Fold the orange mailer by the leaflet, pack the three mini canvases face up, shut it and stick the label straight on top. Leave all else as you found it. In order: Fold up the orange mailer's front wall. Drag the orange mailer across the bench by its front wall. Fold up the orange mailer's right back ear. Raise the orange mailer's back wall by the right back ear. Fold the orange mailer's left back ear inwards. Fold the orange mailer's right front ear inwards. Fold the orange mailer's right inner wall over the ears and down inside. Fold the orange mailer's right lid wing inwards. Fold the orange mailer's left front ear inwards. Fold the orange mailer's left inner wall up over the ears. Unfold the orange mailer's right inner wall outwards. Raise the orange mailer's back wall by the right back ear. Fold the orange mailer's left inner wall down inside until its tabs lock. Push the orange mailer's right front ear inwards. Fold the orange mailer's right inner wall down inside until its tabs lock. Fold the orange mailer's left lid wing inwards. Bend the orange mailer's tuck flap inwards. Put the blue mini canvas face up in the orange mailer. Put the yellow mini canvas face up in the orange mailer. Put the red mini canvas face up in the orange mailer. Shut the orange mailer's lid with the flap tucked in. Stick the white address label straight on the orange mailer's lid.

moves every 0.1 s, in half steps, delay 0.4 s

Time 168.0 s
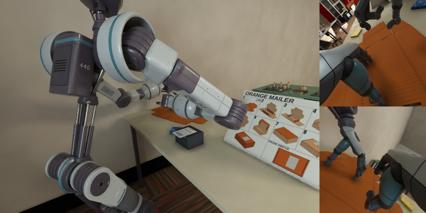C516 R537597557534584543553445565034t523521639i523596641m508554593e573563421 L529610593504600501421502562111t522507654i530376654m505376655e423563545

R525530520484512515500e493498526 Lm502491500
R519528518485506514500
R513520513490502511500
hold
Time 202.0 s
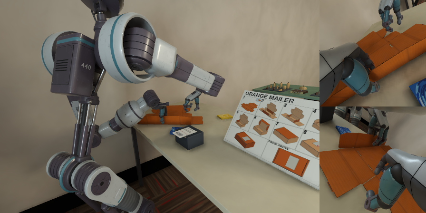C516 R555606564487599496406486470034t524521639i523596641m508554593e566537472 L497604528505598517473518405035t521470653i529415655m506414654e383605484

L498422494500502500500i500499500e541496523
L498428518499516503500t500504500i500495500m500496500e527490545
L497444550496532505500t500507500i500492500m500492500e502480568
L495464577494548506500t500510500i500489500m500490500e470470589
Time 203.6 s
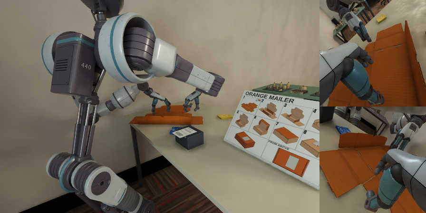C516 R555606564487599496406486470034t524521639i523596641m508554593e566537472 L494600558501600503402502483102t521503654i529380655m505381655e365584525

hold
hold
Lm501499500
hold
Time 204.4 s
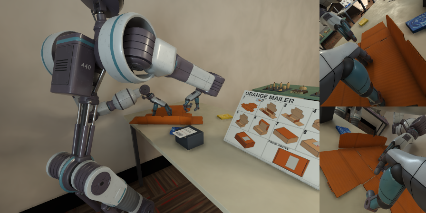C516 R555606564487599496406486470034t524521639i523596641m508554593e566537472 L494609558500600500400500505112t521508653i530376655m506377654e364581529

L499530498
L499534498
Lm500497502
L497534499t501498500
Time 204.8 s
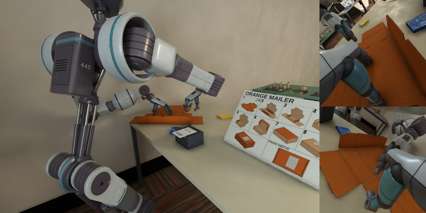C516 R554605563487599496406487470034t524521639i523596641m508554593e566537473 L494610558502600501400502504112t521509653i530376655m506377654e363581528

Lm500496502
Lt501497500
R502502503 Lm500496502
R499508503 L500538500t501496501m500495502
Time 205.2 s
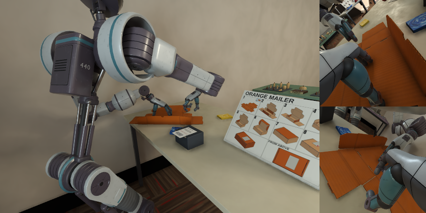C516 R554605563487599496406487470034t524521639i523596641m508554593e566537473 L495610558503600501400503504113t521510653i530376655m506378654e363582528

R497516499 L500542500
R494524499 L499546498t501495501
R494528499 L497548499m500494502
R497528502 Lt501494502
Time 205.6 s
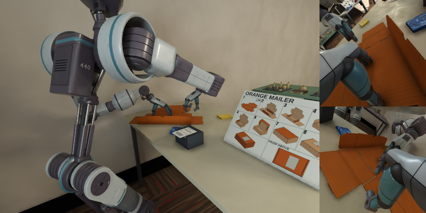C516 R554605563487599496406487470034t524521639i523596641m508554593e566537472 L494610558503600501400503504113t521510652i530376655m506377654e363582528

R499526503 Lt501493502m500493502
R502520503
R503516505 Lt501493502
Lt501492502m499492502
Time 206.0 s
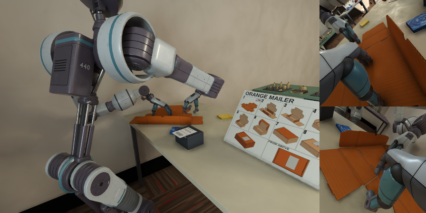C516 R553610562487599496406487469034t524521639i523596641m508554593e565540472 L495610558503600502400503504114t521511652i530376655m506377654e363582528

hold
Rt499499500
Lt501492502
hold
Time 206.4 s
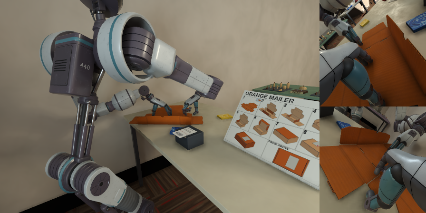C516 R552613562487599496406487470034t524521639i523596641m508554593e564541472 L494610558503600502400503504113t521510653i530376655m506377654e363582528

Lm499492502
R506504506 Lt501492502
R507506507 Lm499491502
Lt501492502m499491501
R504506507
Lt501494501i500499499m499492500
L502550499t500495501i500502500m499498500
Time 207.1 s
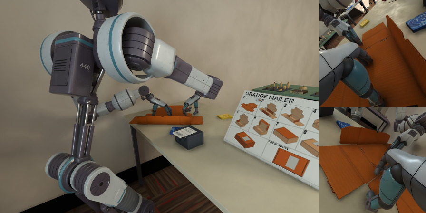C516 R552613562487599496406487469034t523520638i523596641m508554593e564541472 L494610558503600502400503504112t521509653i530376655m506377655e363582528

Lt500492502i500504501m500501500
R503508505 Lt500492502m500501501
R503510505 Lt500493501i500502500
R503510505t501500501 L497548499t500494501i501500500m500499502
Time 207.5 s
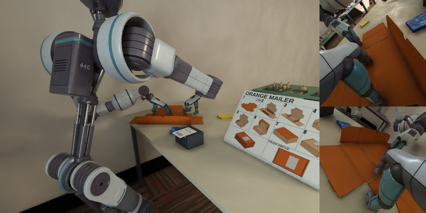C516 R553613562487599496406487470034t523520638i523596641m508554593e564541473 L494610558503600502400503504112t521508653i530376655m506376655e363582528

L497550499t501495501i500499500
hold
L496552501
R501510504t500499501 Lt501495502m500498502
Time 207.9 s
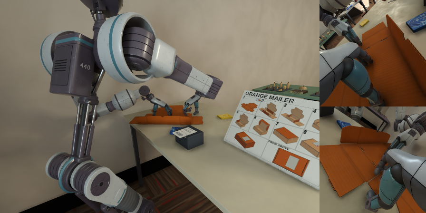C516 R553614562487599496406487470034t523521638i523596641m508554593e564541473 L495610558503600502400503504112t521510653i529378655m506378653e363582528

R498510504 Lt501496501i500499499
R494510506
R490510507t500499501
R488510508
R488510508 Li500499500
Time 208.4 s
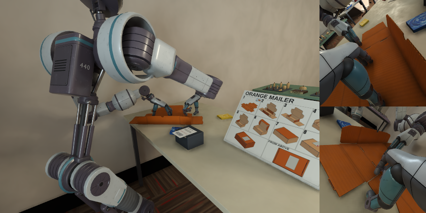C516 R553613562488599496406487470034t523521639i523596641m508554593e564541473 L495610558503600502400503504113t521511653i530378655m506378653e363582528

R490510507
R490510507
R491510508
R493510507
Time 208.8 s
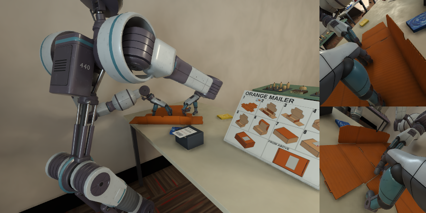C516 R551613563488599496406487470034t524520639i523596641m508554593e564541473 L495610558502600502400502504113t521511652i530377655m506378652e364582528

hold
Rt498501500
Rt497502500
hold
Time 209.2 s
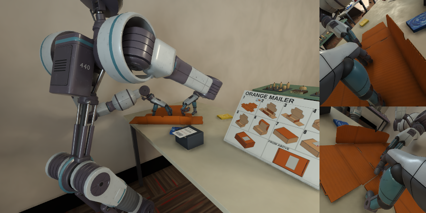C516 R549613563488599496406487470035t525519639i523596641m508554593e563542473 L495610558502600502400502504114t521512652i530377655m506378652e363582528

R494510506
R491510508
R488510508t497503499
Rt496503499
Rt495504498
Rt495505498
R502504506498500501500t494505498
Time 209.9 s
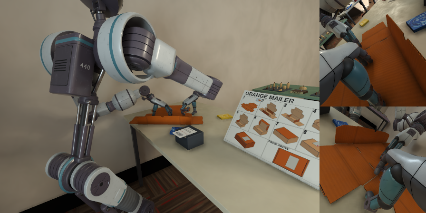C516 R549613563488599496405488470036t525518640i523596641m508554593e563542473 L495610558502600502400502504114t521512652i530377655m506378652e363582528

R495492508497498509500t494506498
R486476512495498518500
R477466513494498520500
R474464515495498518500t494507497
R469468515495504518500t492508496
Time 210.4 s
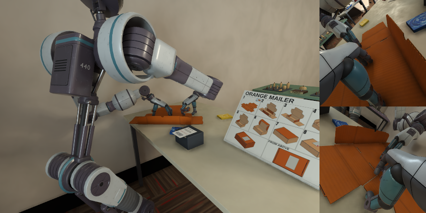C516 R549613563488599496405488471035t524519639i523596641m508554593e564542472 L495610558502600502400502504114t521512652i530377655m506378652e363582528

R463474517495512518500t491509496
R463482517495518518500t493508497
R463488517496518519500
R463498517497518517500t495503500
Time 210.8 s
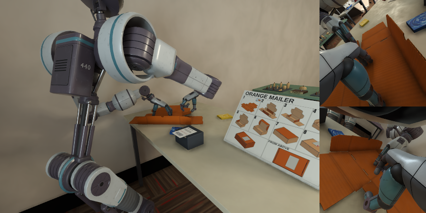C516 R547604564477597493407476472037t526517640i523596641m508554593e562540475 L495610558503600502400503504114t521513652i530377655m506379652e363582528

R466502517497518514500t498500501 L496552501
R470498517498518508500t501498502e508516476
R469498515501520504500t501498502e510514472
R467504515500522500500t501498502e511518466
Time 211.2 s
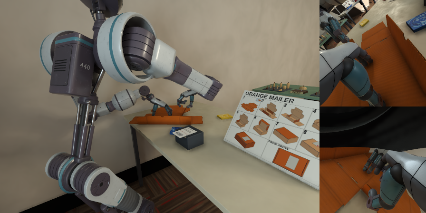C516 R540598567466594495407466484029t519526636i523596641m508554593e563542473 L495610558503600502400503504114t521513652i530377655m506379652e363582528

R465508516501522497500t501498501
R465512516501522497500t502498501 L494554499
R467512515499524496500t502498500
R469516515500524493500t503499500
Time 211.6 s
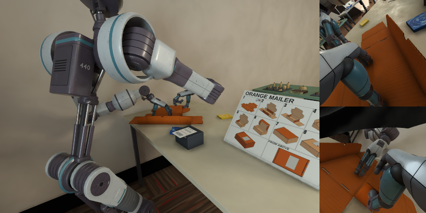C516 R533597569463593499407463497031t519523638i523596641m508554593e564546469 L495610558503600502400502504114t522512652i530377655m506379652e363582528

R468520514499522491500t503500500
R471524514499522491500t503500500
R475526514498520489500t503500500
R482530512496514491500t502500499
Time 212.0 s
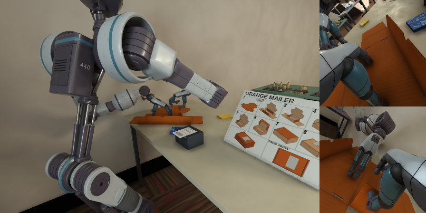C516 R525598572467594504407467513034t520520639i523596641m508554593e566550462 L495610558503600502400503504114t522513652i530377655m506379652e363582528

R485530510497508492500e500500500
R487538509498502489500
R487542509496500486500
R490536507496500491500
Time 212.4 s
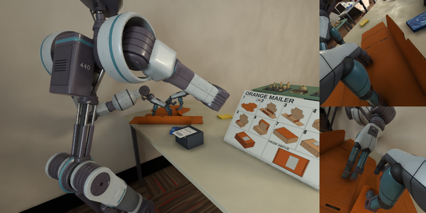C516 R520602574476597507407475527035t524520639i523596641m508554593e567553458 L495610558503600502400503504114t521513652i530377655m506379652e363582528

Rt499500501
R503508505
hold
hold
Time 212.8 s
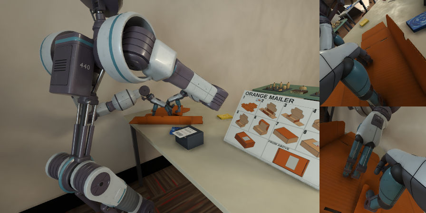C516 R516608575484599505406483529034t525520638i523596641m508554593e566553459 L495610558503600502400503504114t521513652i530377655m506379652e363582528

hold
hold
hold
hold
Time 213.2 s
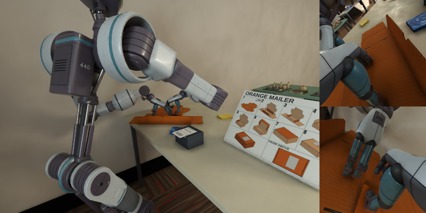C516 R516609575484599505406484529034t524520639i523596641m508554593e565553459 L495610558503600502400502504114t521513652i530377655m506379652e363582528

Rt499501500
hold
R502508503
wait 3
R508486502498498497500t501500500
R516464499497496492500
R529440497496496491500t501499500
R537430495495496492500e532454501
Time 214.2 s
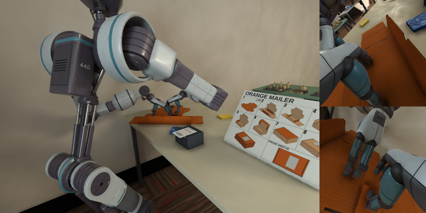C516 R516609575484599505406483529034t522521639i523596641m508554593e565553459 L495610558503600502400502504114t521513652i530377655m506379652e363582528

R549430492495496492500e534450497
R560438489496496491500
R563456487497496492500
R560472489496496493500
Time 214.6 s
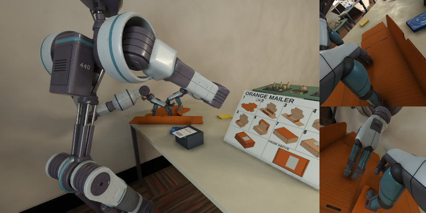C516 R519602574489599504405488527034t523521639i523596641m508554593e568549459 L495610558503600502400503504114t521513652i530377655m506379652e363582528

R548490493495496492500
R536498496495496492500
R522506500
hold
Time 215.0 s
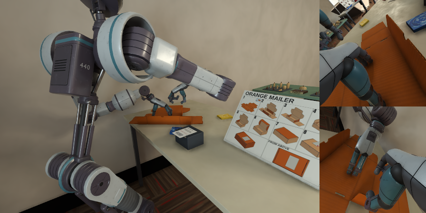C516 R530588570495600502403495525034t523520639i523596641m508554593e575540458 L495610558503600502400502504114t521513652i530377655m506379652e363582528

hold
hold
L496556501
R502510506e500494500 L494558499
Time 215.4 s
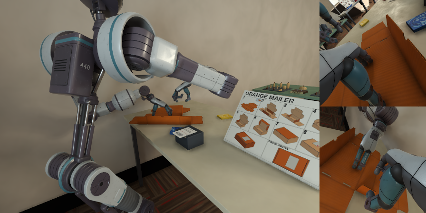C516 R538586568500600500403500523034t523520639i523596641m508554593e577537457 L495610558503600502400503504114t521513652i530377655m506379652e363582528

Re496488501 Le500496486
R503510505e490482499 L494560499e500486481
Re484476498 Le500478478
Re480472499 L493560497e501472476
Re476468499 Le501468473
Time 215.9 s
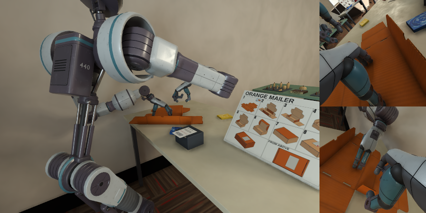C516 R538586568500600500403500523034t523520639i523596641m508554593e577536457 L495610558503600502400503504114t521513652i530377655m506379652e363582528

R502512506e472464501 Le503464472
Re468460502 Le506462472
R502510503e465462501 Le506464472
R501506504e466464503 Le509466473
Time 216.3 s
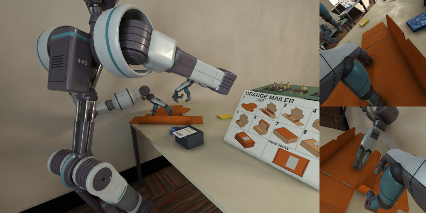C516 R538586568500600499403500523034t523520639i523596641m508554593e574531457 L495610558503600502400503504115t522513652i530377655m506379652e363576526

R503506505e466468503 L493558497e509472477
R503504505e472472504 L493556497e510478479
R504502507e478478503 L494554499e510486482
Re487486502 Le508494487
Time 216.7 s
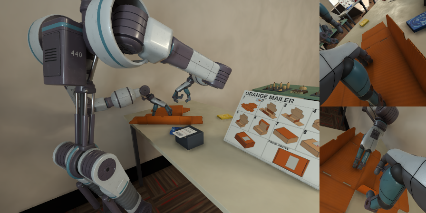C516 R538586568500600499403500523034t523520639i523596641m508554593e567523457 L495610558503600502400503504115t522513652i530377655m506380652e363566522

hold
hold
hold
hold
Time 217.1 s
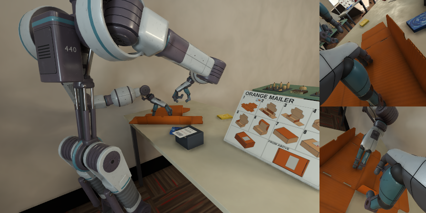C516 R538586568500600499403500523034t523520639i523596641m508554593e561517458 L495610558503600502400503504115t522514652i530377655m507380652e364560519

L494552499
hold
Rt500497504i500505505m500500506
R504502507t501487511i501516512m499507528
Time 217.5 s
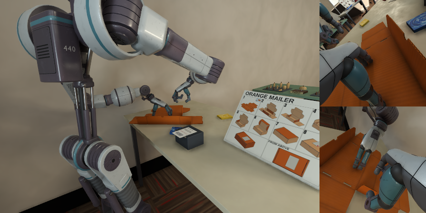C516 R538587568500600499403500523034t523520639i523596641m508554593e560517458 L495610558503600502400503504115t522514652i530377655m506380652e364559519

Rt498476514i503527513m497536554
Rt496472509i505523508m495564552
Rt499481503i506516501m496562531
Rt500490499m502537508
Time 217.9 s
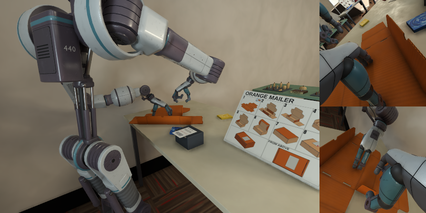C516 R538586568500600499403500523038t523518641i523599644m509554597e560517458 L495610558503600502400503504115t522514652i530377655m506380652e364559519

Rt501496499i502503499m502520500
hold
hold
R502508506502498499500t500503501i500499500m500496500
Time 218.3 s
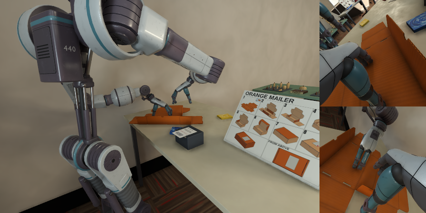C516 R538586568500600499403500523113t521489653i529628654m503617655e560517458 L495610558503600502400503504115t522514652i530377655m506380652e364559519

R500512507501498497500t500507501i500496500m500491500
R498516508501500497500t500510501i500493500m500489500
R498518511501500497500t499511500i500494499m500489500
R499520510501500497500t499510500m500489500
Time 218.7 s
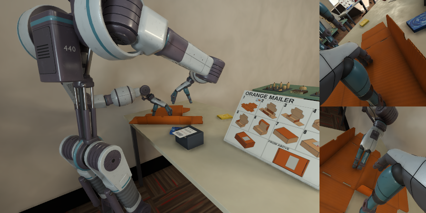C516 R538586568500600500403500523119t522486652i530627655m506630654e561517458 L495610558503600502400503504115t522514652i530377655m506380652e364559519

R498520508502500499500t499510500i501495499m500489500
R500520507503500498500t500511500i501493499m500489500
R500522507t500511500i500491500m500489500
R502522506501498497500t500511500i500490500m500489500
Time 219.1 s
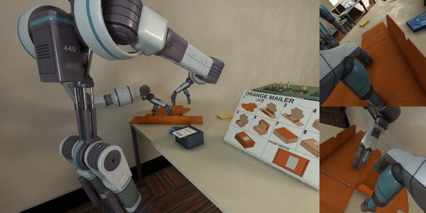C516 R537588569503600501402502522098t522499653i529616655m506617654e560517458 L495610558503600502400503504115t522514652i530377655m506380652e364559519

R502522506501498497500t500510500i500489500m500489500
R502522506502500496500t500510500i500489500m500495500
R501522504t500508500i500489500m500495500
R502522503501500497500t500501500i500498500m500498500
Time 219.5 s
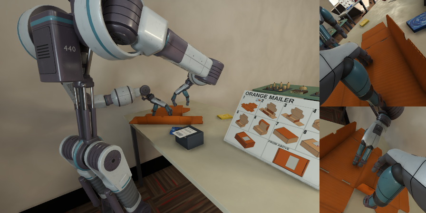C516 R537591569504600503403504522074t521511653i530608655m506603654e559519458 L495610558503600502400503504115t522514652i530377655m506380652e364559519

R503522505501500497500t501511498i500493499m500493499
R502522506t501500500i500498500m500498500
R501522504502500499500t500502500i500497500
R503518505503498498500t500497501
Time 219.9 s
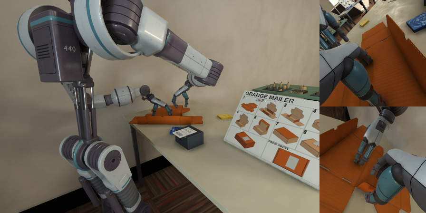C516 R536595569507600504403506522051t521522653i530594655m506594654e559520458 L495610558503600502400503504115t522514652i530377655m506380652e364559519

R503516505502498496500
R503514505
R501514504501500497500
hold
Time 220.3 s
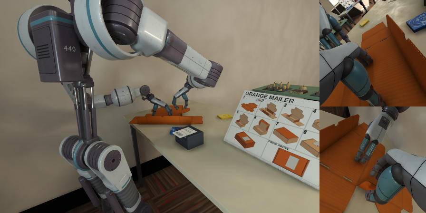C516 R536598569508600505403507522046t522525653i530591655m506591654e558521458 L495610558503600502400503504115t522514652i530377655m506380652e364559519

hold
hold
Rt500504500i500497500m500497500
Rt500506500i500495500m500495500
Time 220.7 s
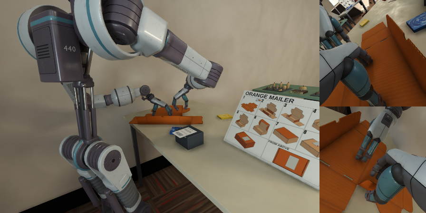C516 R536600570511599507403509521047t522524653i530591655m506591654e558522457 L495610558503600502400503504115t522514652i530377655m506380652e364559519

hold
Rt500505500i500495500m500495500
Rt500504500i500495500m500495500
Rt500504500i500495500m500495500
Rt500504500i500495500m500495500
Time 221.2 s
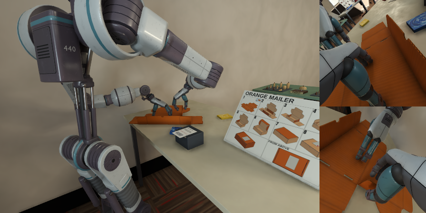C516 R536600570511599507403509521039t522528653i530588655m506588654e558522457 L495610558503600502400503504115t522514652i530377655m506380652e364559519

Rt500504500i500495500m500495500
Rt499504500i500495500m500495500
Rt499505500i500495500m500495500
Rt500505500i500495500m500495500
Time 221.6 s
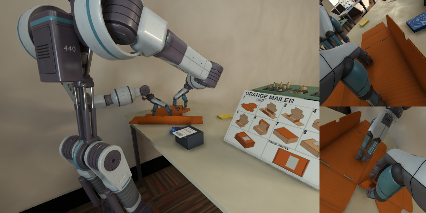C516 R536600569511599507403509521029t522533653i530582655m506582654e558522457 L495610558503600502400503504115t522514652i530377655m506380652e364559519

Rt500505500i500495500m500495500
Rt500505500i500495500m500495500
Rt500505500i500495500m500495500
Rt500505500i500495500m500495500
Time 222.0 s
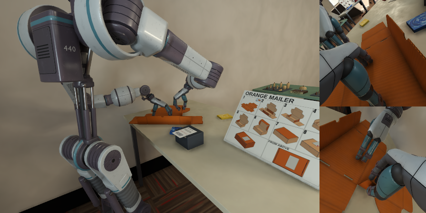C516 R536600569511599507403509521017t521538653i530576655m506576654e558522457 L495610558503600502400503504115t522514652i530377655m506380652e364559519

Rt500505500i500494500m500495500
Rt500505500i500495500m500495500
Rt500506498i500496498m500498499
Rt502518493i499490495m500495497
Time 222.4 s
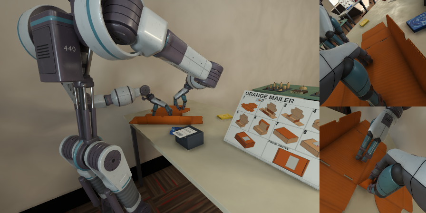C516 R536600569511599507403509521005t521544654i530570655m506570655e558522457 L495610558503600502400503504115t522514652i530377655m506380652e364559519

Rt503529488i499483492m501492495 L493554497
R503506505t504531486i499480491m501490495
Ri500479491m501489495
Rt504530487
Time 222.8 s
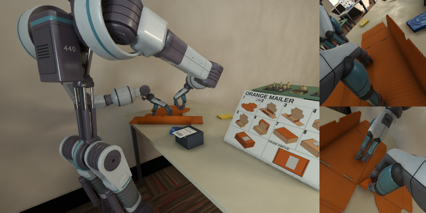C516 R536600569511599507403509521000t521546654i530566655m506566655e558522457 L495610558503600502400503504115t522514652i530377655m506380652e364559519

hold
hold
hold
hold
